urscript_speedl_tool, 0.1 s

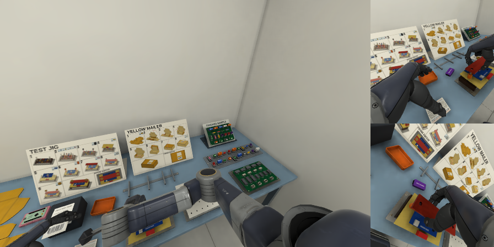R -198 606 238, 16 99 1, -35 5 94, 36, tips 15 20 124, 24 71 126, 6 72 126, -10 43 56, -22 42 51. L -414 568 161, 53 83 19, 6 19 -98, 96, tips 15 12 123, 21 -106 124, 4 -106 125, -13 -107 122, -28 -104 102. Base. Camera 715, 0 53 85, 100 0 0

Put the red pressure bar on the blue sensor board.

speedl(in_tool([0.000, 0.000, 0.000, 0.00, 0.00, 0.00]), a=5) # right
rq_move(199) # right
set_thumb([0.000, 0.000, 0.000]) # right
set_index([0.000, 0.000, 0.000]) # right
set_middle([0.000, 0.000, 0.000]) # right
set_ring([0.000, 0.000, 0.000]) # right
set_little([0.000, 0.000, 0.000]) # right
speedl(in_tool([0.000, 0.000, 0.000, 0.00, 0.00, 0.00]), a=5) # left
rq_move(0) # left
set_thumb([0.000, 0.000, 0.000]) # left
set_index([0.000, 0.000, 0.000]) # left
set_middle([0.000, 0.000, 0.000]) # left
set_ring([0.000, 0.000, 0.000]) # left
set_little([0.000, 0.000, 0.000]) # left
set_base([0.000, 0.000, 0.00])
